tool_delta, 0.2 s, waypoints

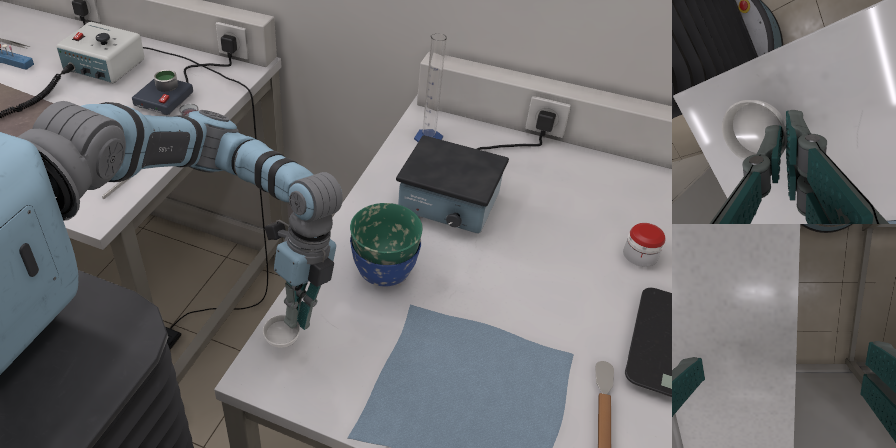R -36 793 146, 0 100 0, 42 0 91, 120. L -68 925 776, -16 98 -14, 71 21 68, 3. Camera 989, 0 68 73, 100 0 0

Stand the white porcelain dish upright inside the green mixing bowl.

R500500500 L497527452497497483497
